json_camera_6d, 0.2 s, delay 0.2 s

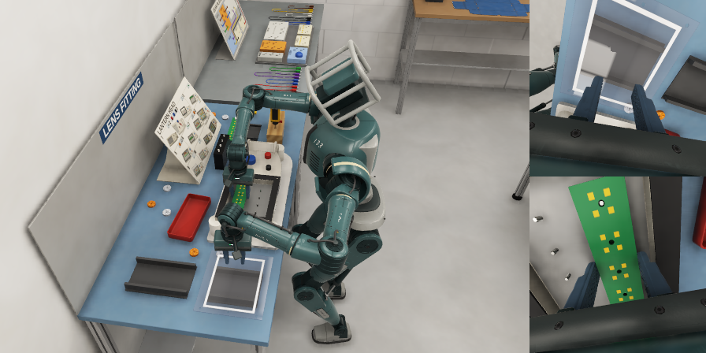R -95 69 1796, 2 73 68, -99 -8 13, 49. L -94 263 1471, 1 72 69, -100 -1 2, 38. Base. Camera 1364, -2 -73 -68
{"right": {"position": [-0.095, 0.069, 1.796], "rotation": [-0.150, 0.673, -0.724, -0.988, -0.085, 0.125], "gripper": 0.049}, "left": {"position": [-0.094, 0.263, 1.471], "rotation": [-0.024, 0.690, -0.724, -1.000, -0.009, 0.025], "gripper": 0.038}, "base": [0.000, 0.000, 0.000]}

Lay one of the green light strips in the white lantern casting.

{"right": {"position": [-0.095, 0.074, 1.799], "rotation": [-0.152, 0.678, -0.719, -0.988, -0.088, 0.126], "gripper": 0.039}, "left": {"position": [-0.094, 0.263, 1.471], "rotation": [-0.024, 0.690, -0.724, -1.000, -0.009, 0.025], "gripper": 0.038}, "base": [0.000, 0.000, 0.000]}
